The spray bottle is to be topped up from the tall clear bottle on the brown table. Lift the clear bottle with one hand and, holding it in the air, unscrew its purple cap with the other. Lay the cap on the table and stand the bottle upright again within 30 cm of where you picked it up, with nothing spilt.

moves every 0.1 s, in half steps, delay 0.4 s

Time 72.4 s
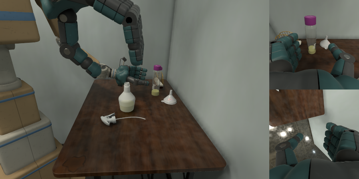C523 R491519332548587511587454485079t500446681i543551684m514551684r486551684l457551684e386491349 L518586489598520508508500400106t500567681i543435683m514435683r486435683l457435683e391534522

Ri500501500m500501500r500501500l500501500
L500496500t500498499i500504500m500504500r500504500l500504500
R496496501502504500500 L506500501t500497499i500505500m500505500r500505500l500505500
R496496501504508501500 L513504501t500496499i500505500m500505500r500505500l500505500
R496496501507512502500 L526510504t500495500i500505500m500505500r500505500l500505500
R496496501509518502500 L536516506t500499500i500501500m500501500r500501500l500501500
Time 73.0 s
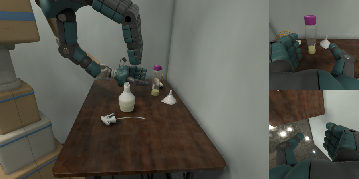C523 R491518332548587511587454485079t500446681i543551684m514551684r486551684l457551684e386491349 L518587489598520508508500400109t500569681i543434683m514434683r486434683l457434683e391534521

R494496501513524503500 L549522507t500493500i500503500m500503500r500503500l500503500
R494498501515526503500 L553524508t500497500i500501500m500501500r500501500l500501500
R496496499515526503500 L555522507t500495500i500502500m500502500r500502500l500502500
R496496499513526503500 L551522506t500499500i500501500m500501500r500501500l500501500
R494496501513522503500 L543518506
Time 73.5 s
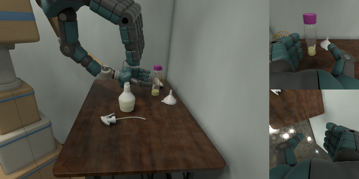C523 R491518332548587510586456475079t500446681i543551684m514551684r486551684l457551684e386491349 L524590490598520507508499400099t500565680i543440683m514440683r486440683l457440683e396535519

R494496501511516502500 L534514506t500501500
R494496501504508501500 L517504504
hold
R494496501500500500500
hold
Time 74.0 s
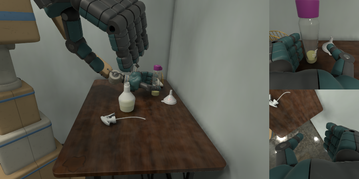C523 R491518332548587510578463450079t500446681i543551684m514551684r486551684l457551684e386492349 L539597491598520507508499400094t500561680i543441683m514441683r486441683l457441683e411536512

Lt500499501
Lt500481506i500507505m500507505r500507505l500507505
Lt500452507i500522510m500522510r500522510l500522510
Lt500423499i500536512m500536512r500536512l500536512
Lt500406480i500536508m500536508r500536508l500536508
